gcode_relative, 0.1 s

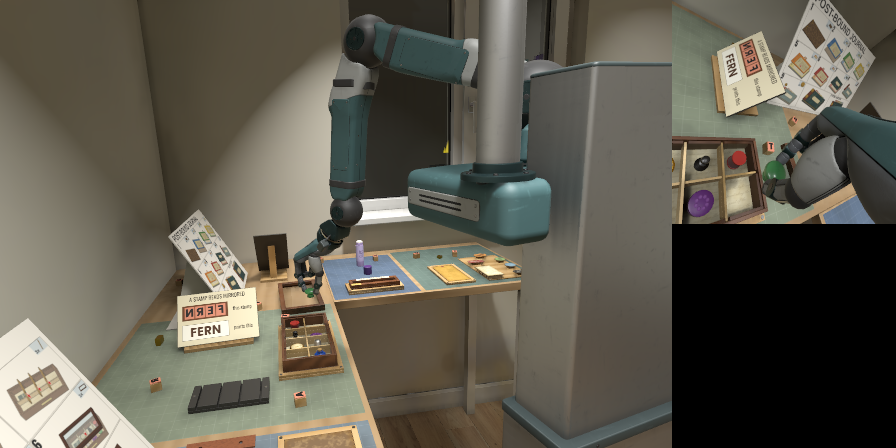R 465 292 125, 1 0 -100, 82 57 1, 11, tips 15 29 125, 15 66 126, 7 44 66. Base. Camera -485 536 503, 92 -32 -21, -33 -94 -5

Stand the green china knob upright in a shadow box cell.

G91 G1 X0.2 Y0.6 Z-0.4 A0.0 B0.0 C0.0 S0.0
M100 (base) -1.6 0.0 -0.3
